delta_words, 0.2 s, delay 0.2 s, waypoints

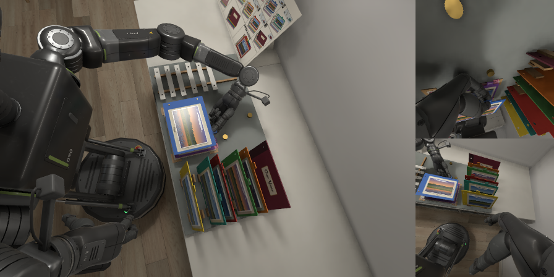R -177 489 -20, -41 88 25, 89 44 -9, 96, tips 15 -12 123, 23 106 124, 6 106 125, -10 40 66, -22 39 60. L 93 722 281, -57 -4 -82, 11 -99 -3, 0, tips 14 -39 124, 24 -50 125, 6 -52 125, -10 -43 56, -22 -42 51. Base. Camera 1592, 9 94 32, 100 -9 0

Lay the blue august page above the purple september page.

R right 0 tipaway 0t500500500m500500500r500500501l501500500 L down 9 tipaway 0t502482493i498508496m499508496r500500500l500500500 B500500500
